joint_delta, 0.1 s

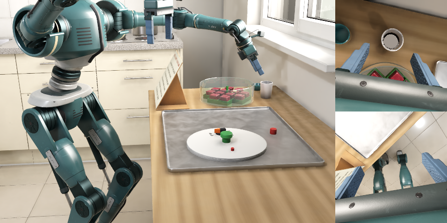R joints 119 25 -98 84 -64 98 -121, 471 -95 327, 0 0 -100, 0 -100 0, 110. L joints 88 49 -94 61 -107 62 -134, 654 450 125, 44 20 -88, 47 -88 3, 78. Torso joints 371. Base. Camera 1095 -1203 492, -45 83 -31, 88 47 -2

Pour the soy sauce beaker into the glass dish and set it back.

L482472498452502479466500 B500500500
